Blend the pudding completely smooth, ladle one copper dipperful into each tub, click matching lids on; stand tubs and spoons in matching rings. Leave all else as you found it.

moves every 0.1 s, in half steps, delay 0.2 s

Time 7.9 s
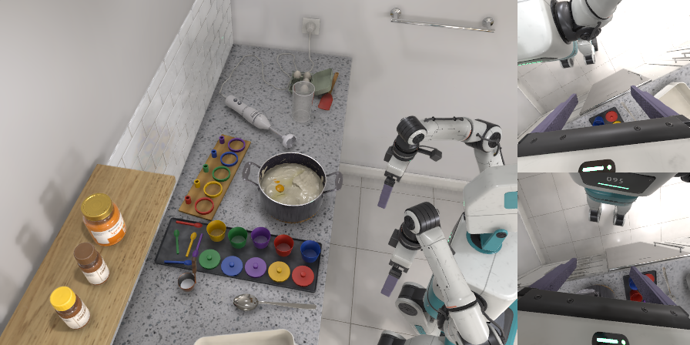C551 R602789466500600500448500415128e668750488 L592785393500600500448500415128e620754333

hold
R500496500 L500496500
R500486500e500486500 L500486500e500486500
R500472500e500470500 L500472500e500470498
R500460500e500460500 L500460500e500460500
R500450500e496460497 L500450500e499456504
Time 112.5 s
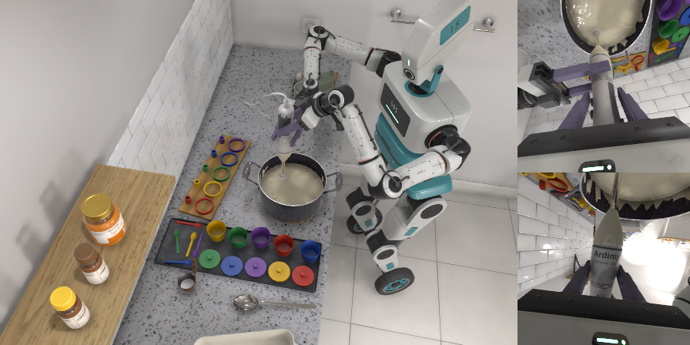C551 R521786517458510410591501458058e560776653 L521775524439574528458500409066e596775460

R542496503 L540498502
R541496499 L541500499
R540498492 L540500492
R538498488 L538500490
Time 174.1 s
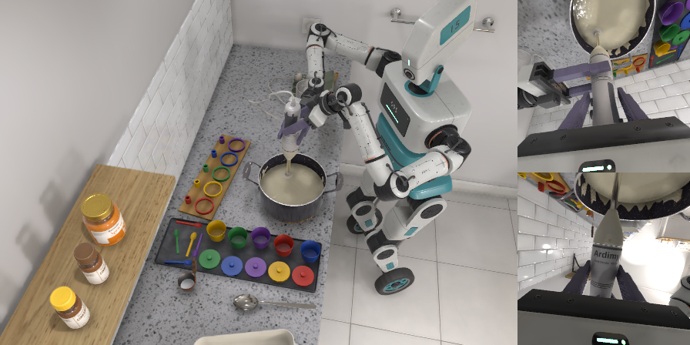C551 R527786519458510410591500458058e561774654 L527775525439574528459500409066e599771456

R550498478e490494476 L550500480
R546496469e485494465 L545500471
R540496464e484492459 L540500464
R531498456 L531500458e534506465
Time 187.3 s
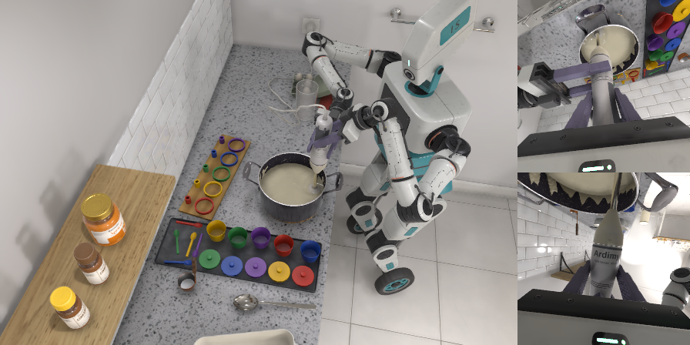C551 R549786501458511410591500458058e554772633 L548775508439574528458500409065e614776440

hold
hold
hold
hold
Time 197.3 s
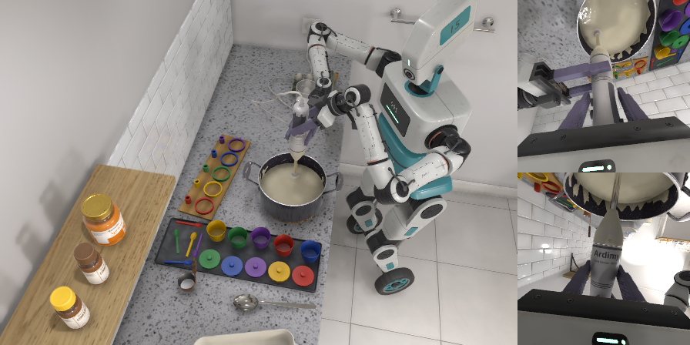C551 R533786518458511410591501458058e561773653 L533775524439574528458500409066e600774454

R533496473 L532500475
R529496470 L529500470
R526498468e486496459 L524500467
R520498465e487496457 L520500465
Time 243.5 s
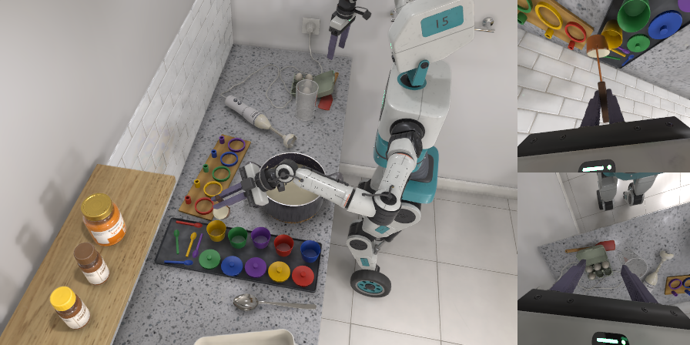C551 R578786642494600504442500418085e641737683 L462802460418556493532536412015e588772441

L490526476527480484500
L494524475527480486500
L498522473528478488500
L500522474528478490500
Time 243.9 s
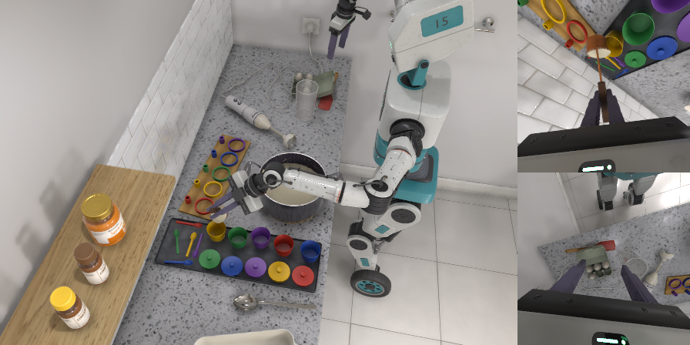C551 R578786642494600504442500418085e641737683 L460808455427568493550547427015e583767445

L502524474528478490500
L502522474530478491500
L504522476530480493500
L506524479530480493500
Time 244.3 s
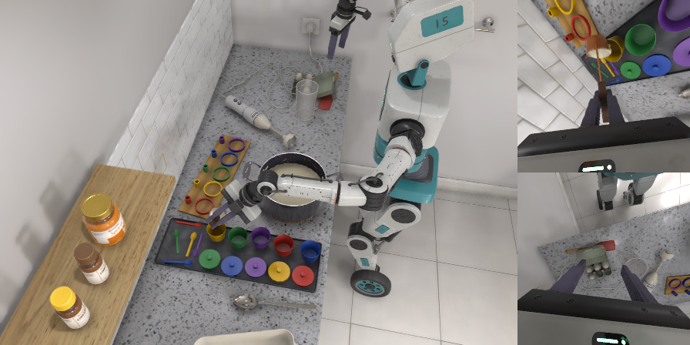C551 R578786642494600504442500418085e641737683 L460813449433574497565556448015e580766447

L511526480531478495500
L513526482531478497500
L515528482531480497500
L515526484531480497500
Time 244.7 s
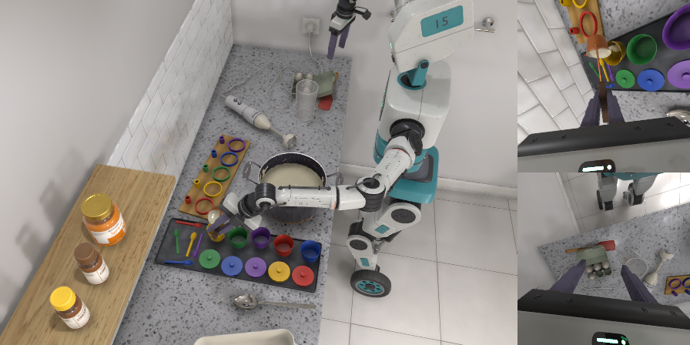C551 R578786642494600504442500418085e641737683 L462819445436577504573562473015e580769446

L514526486533478499500
L516526486532478501500
L518526491530480503500
L519526493530480503500
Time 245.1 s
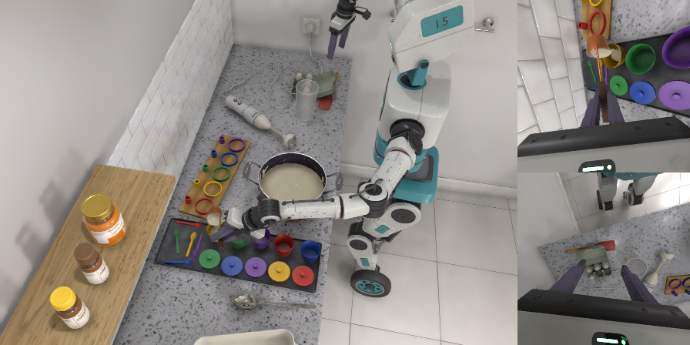C551 R578786642494600504442500418085e641737683 L465825441435575512576565501015e583773443

L521526495532478505500
L521526497531480507500
L520526501531480507500
L520524503531480509500
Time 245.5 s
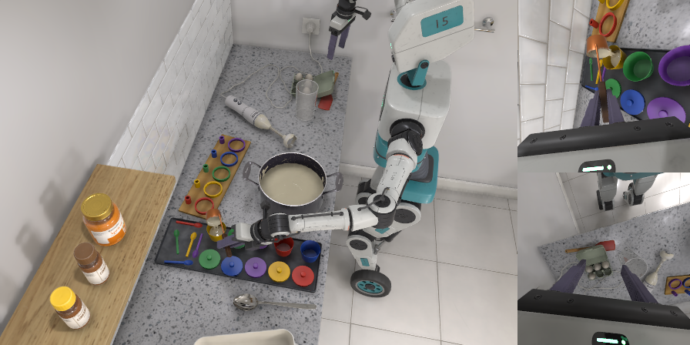C551 R578786642494600504442500418085e641737683 L469831440430569518571564528015e591781439

L518520503527480508500
L518518503525484508500
L512514504517488507500
L508510503512492504500
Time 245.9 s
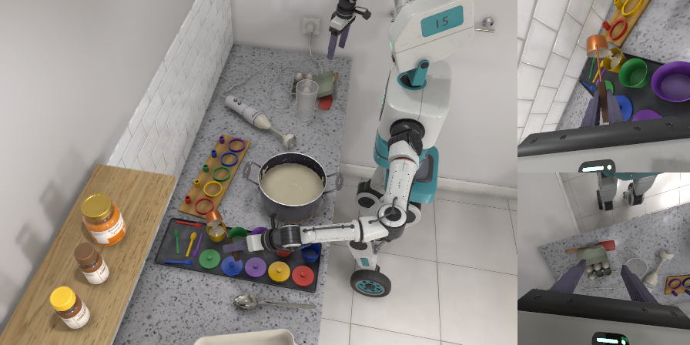C551 R578786642494600504442500418085e641737683 L473836441423561521562560551015e599789435

L504504503
L502502500504498501500
L502502500504498503500
L504504503504496503500
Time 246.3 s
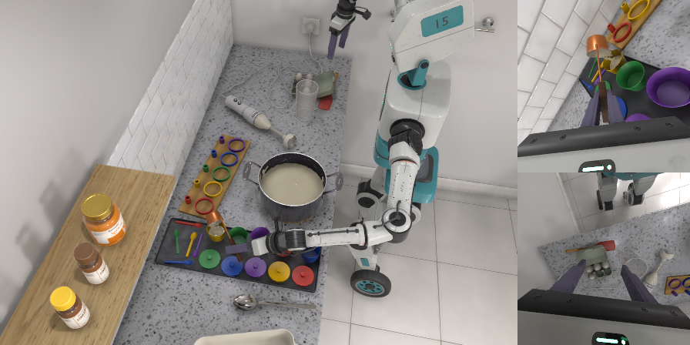C551 R578786642494600504442500418085e641737683 L474837441421558522558558557015e602791435

L503506505506496503500
L505506505509494506500
L506508503511492506500
L507508505511492506500
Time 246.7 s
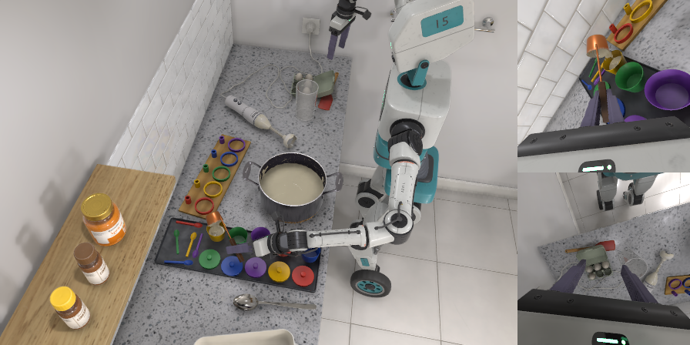C551 R578786642494600504442500418085e641737683 L475838442419555521555557562015e604794434

L505506505509494506500
L505506505507494505500
L503504505508494503500
L504504503506496503500
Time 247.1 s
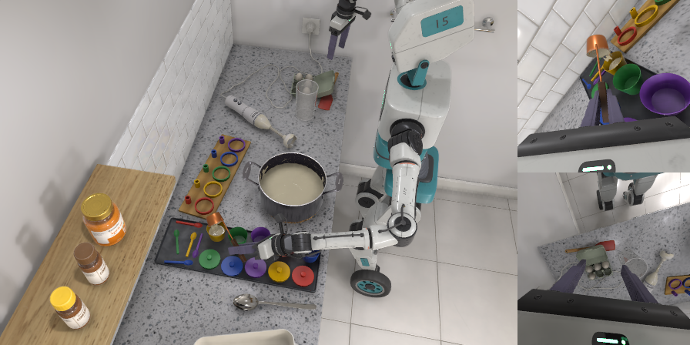C551 R578786642494600504442500418085e641737683 L476840443416550520549554568015e607796434

L504504501504498503500
L502502500
hold
hold
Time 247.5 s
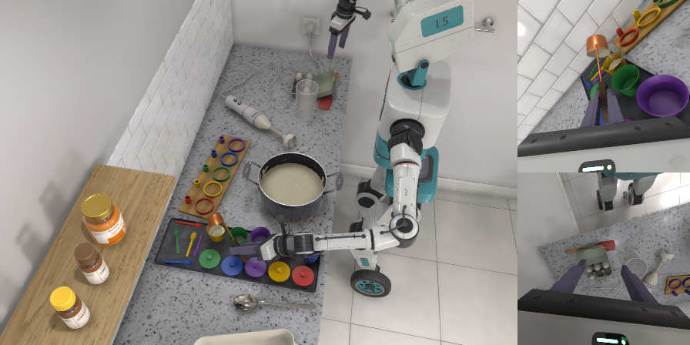C551 R578786642494600504442500418085e641737683 L477841443415548520547553571015e609798434

L498496500498502498500
L494492499492506497500
L490484496485510495500
L487478496479514491500
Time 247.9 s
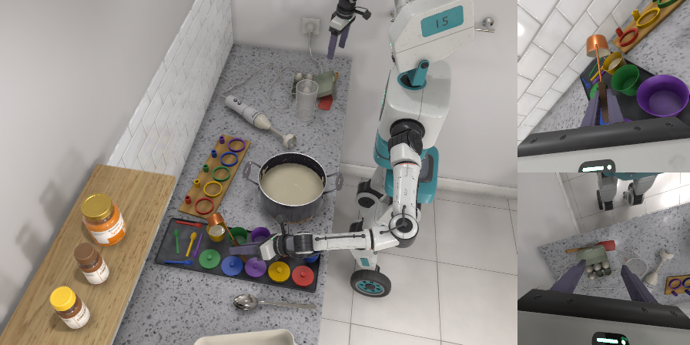C551 R578786642494600504442500418085e641737683 L476840443416550520549554568015e607797434

L483474493473518490500
L481474493471520489500
L481474491470520487500
L481470493469520489500
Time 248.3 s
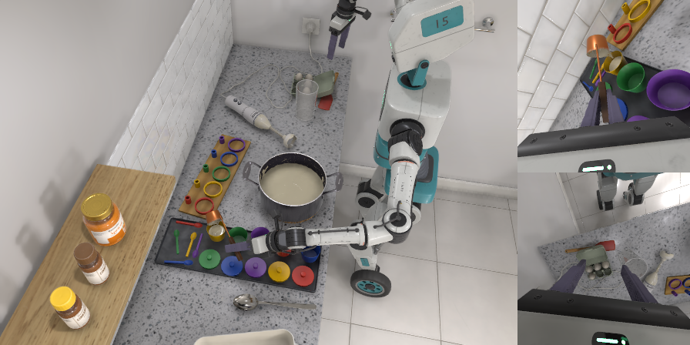C551 R578786642494600504442500418085e641737683 L473835442423560521561561550015e600789435

L482470497471520491500
L484468499471520493500
L483466503468520495500
L482464509468522497500
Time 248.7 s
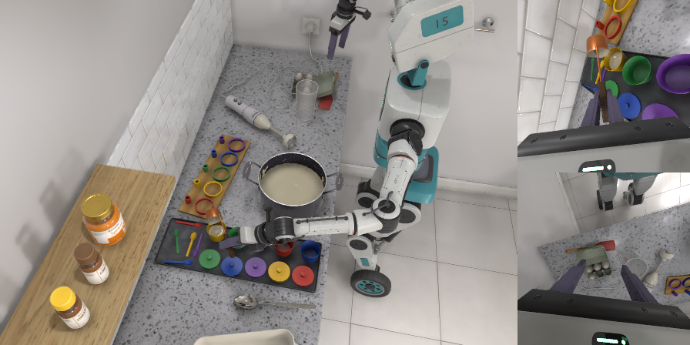C551 R578786642494600504442500418085e641737683 L469829441431570517572565525015e590780439

L482464511468522499500
L482464511470520499500
L482464511470520499500
L484464512468522499500
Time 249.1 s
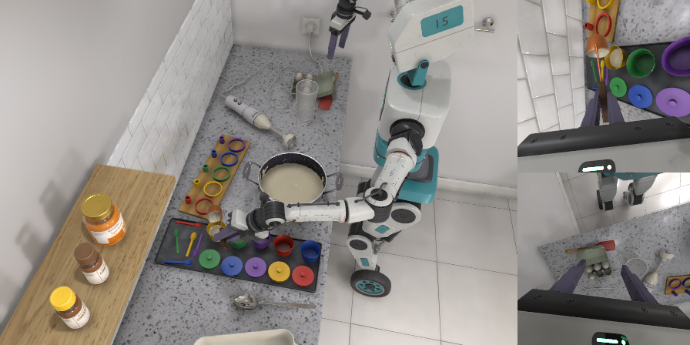C551 R578786642494600504442500418085e641737683 L465821443434575511575566497015e584772443

L486462514470522499500
L491462519472524499500
L504462527476526500500
L519462535482530499500
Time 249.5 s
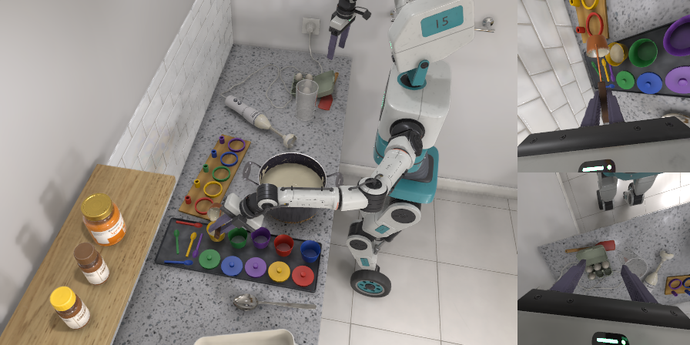C551 R578786642494600504442500418085e641737683 L462813446436577504572561468015e580766447

L531464544486534498500
L537464549486536498500
L538464551486536498500
L540464551488536498500
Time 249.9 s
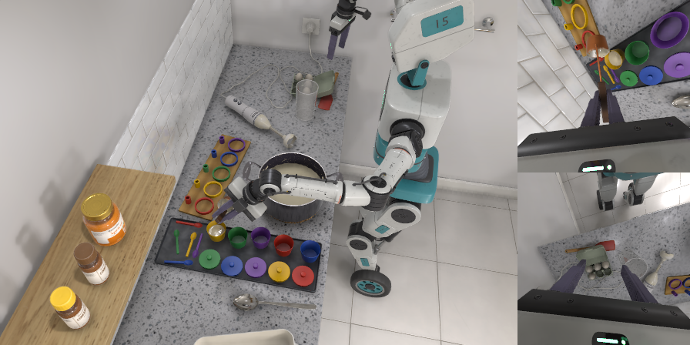C551 R578786642494600504442500418085e641737683 L468805455438578509562555444015e583765445

L540464551488536496500
L541464549488536496500
L540464551488536498500
L541464549488536498500e502494500
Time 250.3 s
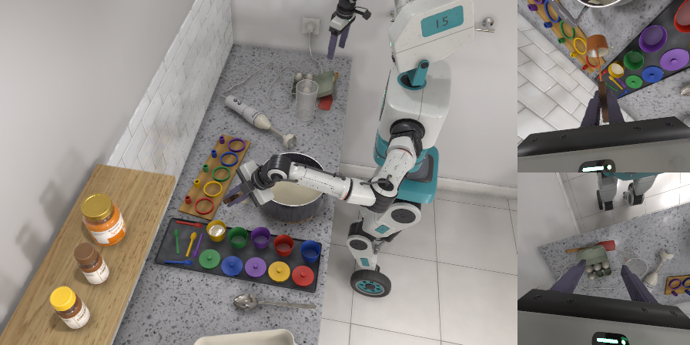C551 R578786642494600504442500418085e641737683 L477797466444581517544547424015e586764444

L541464549487536496500e497490506
L541466549487536496500
L539472549486534498500
L539480545488534498500
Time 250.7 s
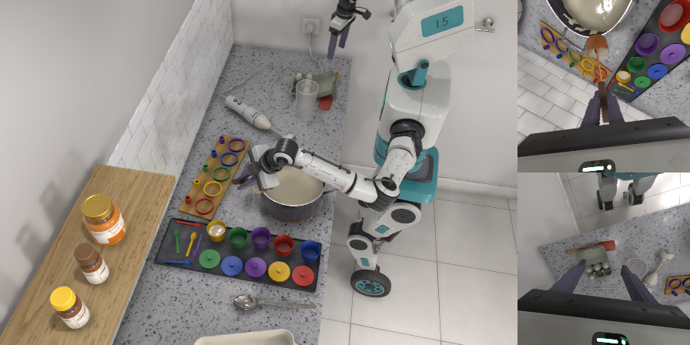C551 R578786642494600504442500418085e641737683 L486789477451584523522538410015e586762445

L538492543488536500500
L534504540486536502500
L532514540486536502500
L532518538486536500500
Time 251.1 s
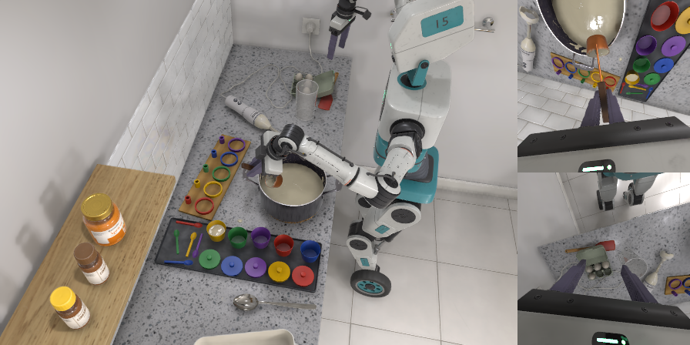C551 R578786642494600504442500418085e641737683 L494787486457586527497528404015e587760445

L531518535486534500500
L530518537486534502500
L532518538486536502500
L533518536486536502500
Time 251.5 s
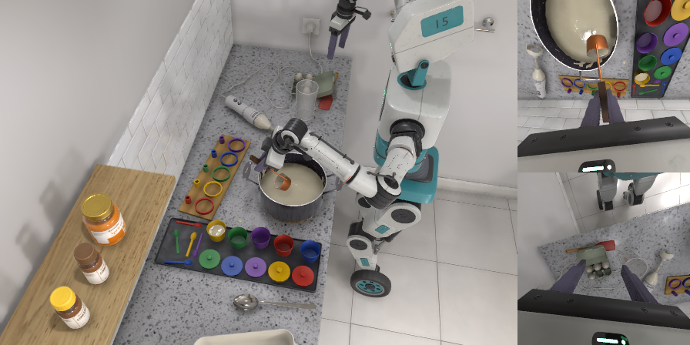C551 R578786642494600504442500418085e641737683 L501791494463589527471517406015e587761445

L533518536486536502500
L533520536486534502500
L529528533488530502500
L526540527489526502500
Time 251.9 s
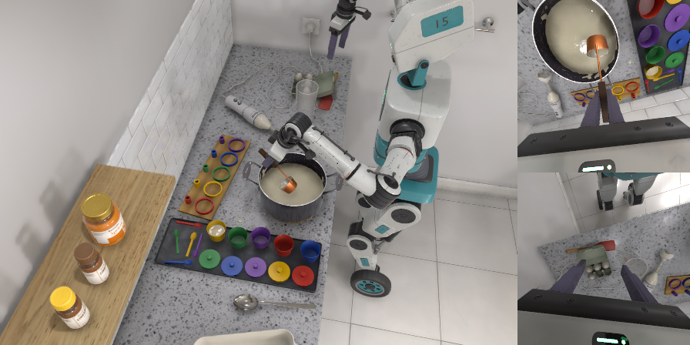C551 R578786642494600504442500418085e641737683 L508795502469591526446506416015e587760445

L520562515495518503500
L513578504503510507500
L509584497509504510500
L507574495511502510500
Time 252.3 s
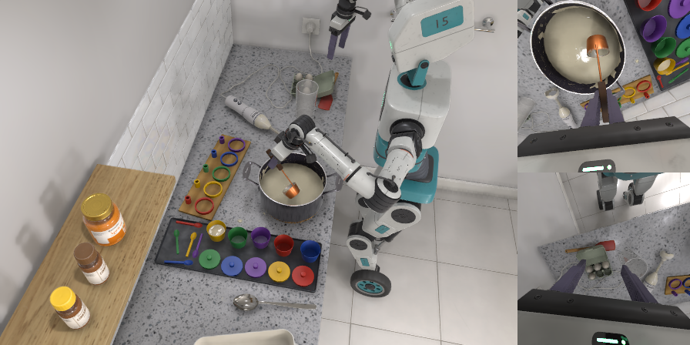C551 R578786642494600504442500418085e641737683 L512808506469591527435500424015e589767442

L505544497505500507500
L502514498502500502500
hold
L500500500
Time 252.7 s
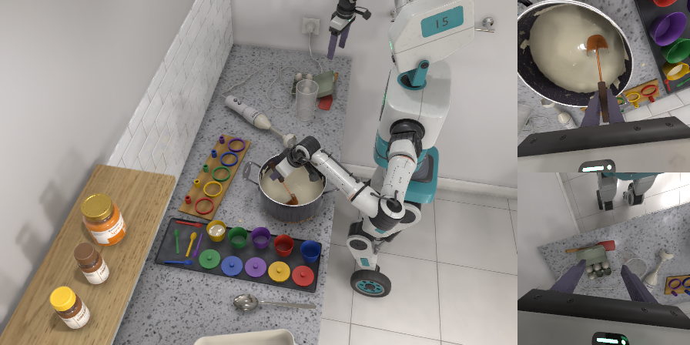C551 R578786642494600504442500418085e641737683 L513819505464588531434500425015e593778438

hold
L505508497507500509500
L509512493517500519500
L512502490524500526500e565618486
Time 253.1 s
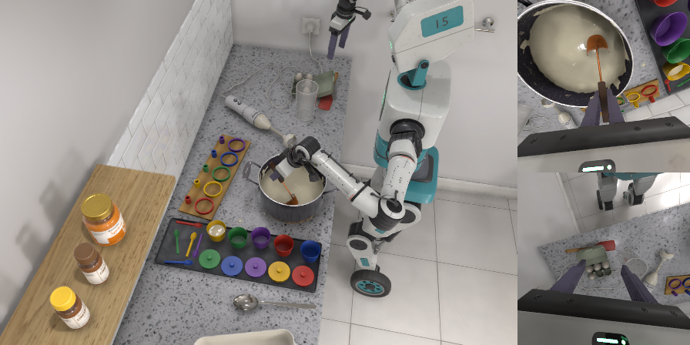C551 R578786642494600504442500418085e641737683 L513819505462587533434500425015e595782437

L514490488524500528500e567614499
L514490486524500528500e569614511
L514492488526500529500e573614524
L516494486528500529500e577608535
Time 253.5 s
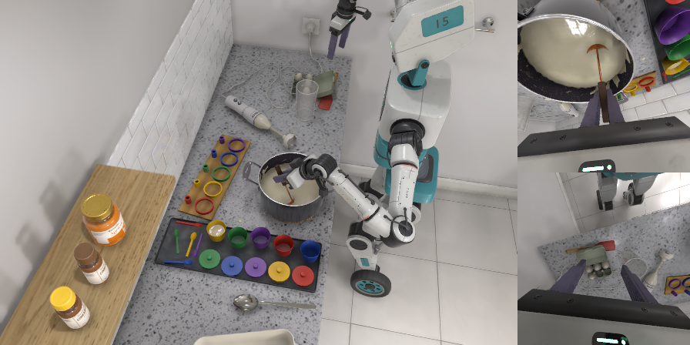C551 R578786642494600504442499418085e641737683 L517818502446570547434500425015e609807436

L519496485526502529500
L521500481524502528500
L523502482524500528500
L523504482524500526500
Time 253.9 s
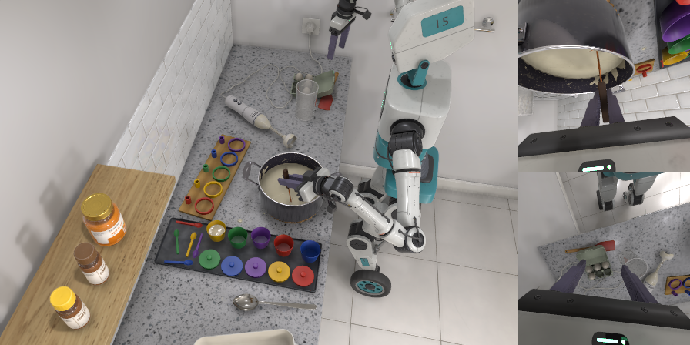C551 R578786642494600504442500418085e641737683 L521816499433546559434500425015e625829446

L521504481520500524500
L517502484516500517500
L510502491511500510500
L505500497
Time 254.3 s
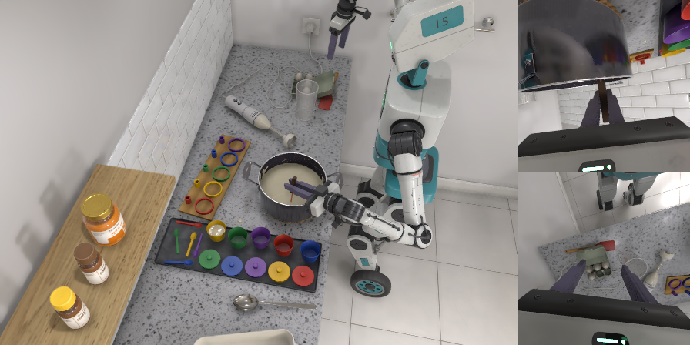C551 R578786642494600504442500418085e641737683 L525817495427524564435500424015e637843460

hold
L500500500
hold
hold
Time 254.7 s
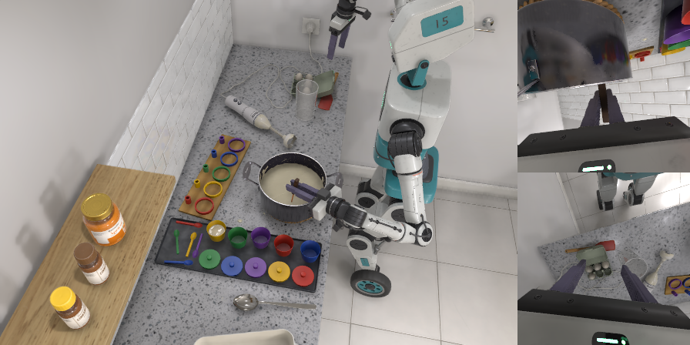C551 R578786642494600504442500418085e641737683 L526817494426521564434500425015e637844461

hold
L500486500
L500470500
L500444500
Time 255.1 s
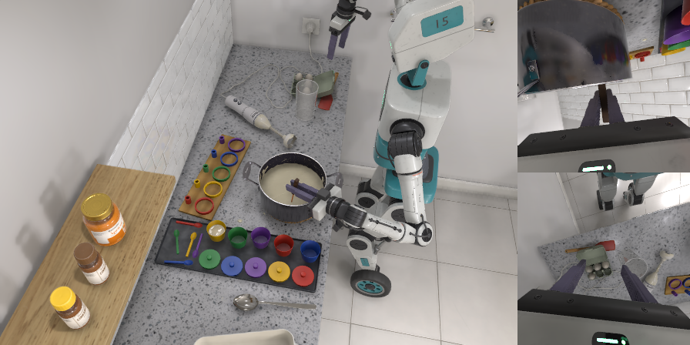C551 R578786642494600504442500418085e641737683 L526816494426521564434501425015e637844461

L500422500500500502500
L496406497
L489402492502496502500
L473414479502486502500
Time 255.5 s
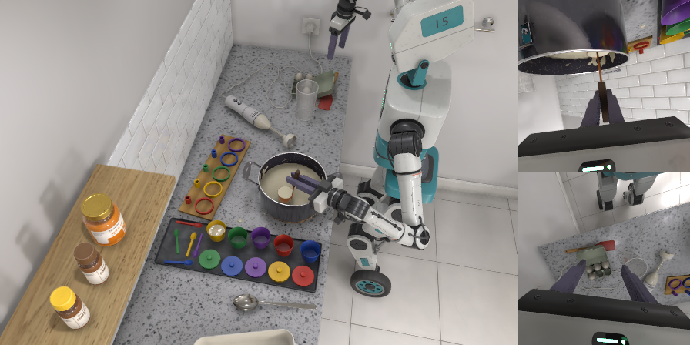C551 R578786642494600504442500418085e641737683 L525801494426522564434500425015e630837453

L457430465502478502500e468450460
L443448452502470500500e475452466
L432466442502466498500
L434484445505464497500
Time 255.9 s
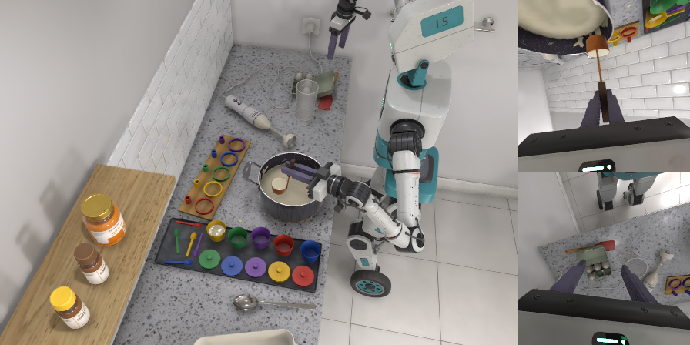C551 R578786642494600504442500418085e641737683 L517785487418522553446501416015e622827444

L438502447507464493500
L443516452510464491500
L446524457512466490500
L448528457512466490500
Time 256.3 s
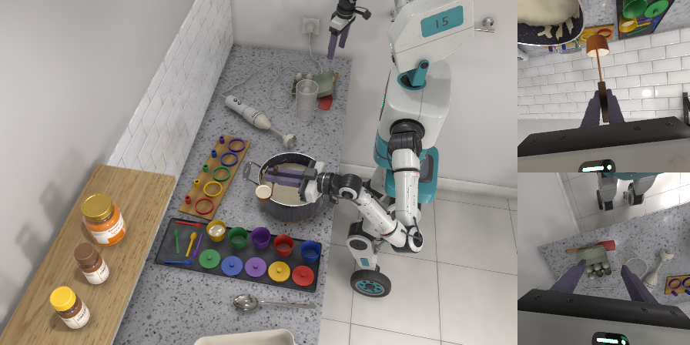C551 R578786642494600504442500418085e641737683 L503785476408524530471507405015e618820440

L449530455512466488500
L450528457512466488500
L454528458514468488500
L460530459518474487500
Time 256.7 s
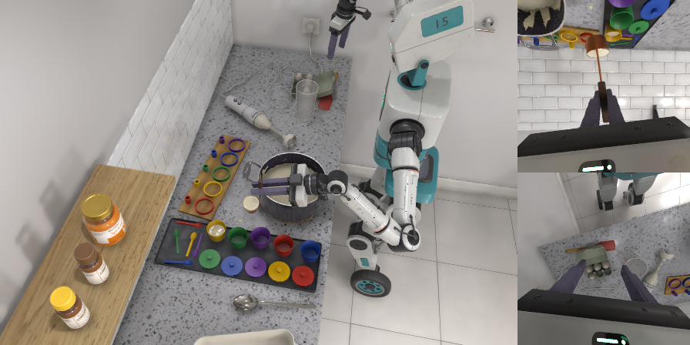C551 R578786642494600504442500418085e641737683 L491791466405531509497517402015e612814438

L468532460523478485500e479464493
L476534464527484484500
L483534467529488484500
L485532467531490485500
